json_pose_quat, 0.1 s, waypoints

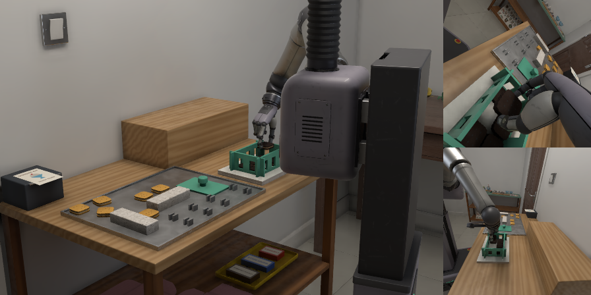R 321 -463 892, 0 0 -100, 28 96 0, 24, tips 13 15 105, 13 64 105, 5 37 53, -8 36 47. Base. Camera -227 1186 1421, 37 -88 -30, -92 -38 -1
{"arm": {"position": [0.321, -0.463, 0.892], "rotation": [0.001, -0.139, -0.990, 0.000], "gripper": 0.024, "thumb": [0.013, 0.015, 0.105], "index": [0.013, 0.064, 0.105], "middle": [0.005, 0.037, 0.053], "ring": [-0.008, 0.036, 0.047]}, "base": [0.000, 0.000, 0.000]}

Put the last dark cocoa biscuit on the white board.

{"arm": {"position": [0.321, -0.463, 0.870], "rotation": [-0.001, -0.143, -0.990, -0.002], "gripper": 0.009, "thumb": [0.013, 0.026, 0.103], "index": [0.014, 0.053, 0.103], "ring": [-0.008, 0.035, 0.047]}}
